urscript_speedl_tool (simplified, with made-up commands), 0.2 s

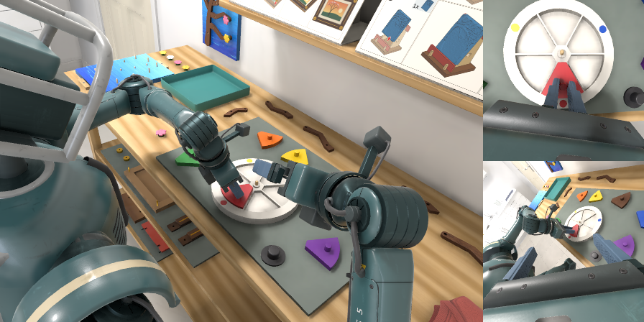R 98 362 423, -28 49 82, 91 41 7, 110. L 15 578 629, 38 90 20, 42 2 -91, 17. Base. Camera 628, 3 62 79, 100 -5 0

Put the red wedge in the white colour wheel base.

right: speedl(in_tool([0.000, 0.000, 0.000, 0.00, 0.00, 0.00]), a=5)
right: rq_move(0)
left: speedl(in_tool([0.000, 0.000, 0.000, 0.00, 0.00, 0.00]), a=5)
left: rq_move(189)
set_base([0.000, 0.000, 0.00])
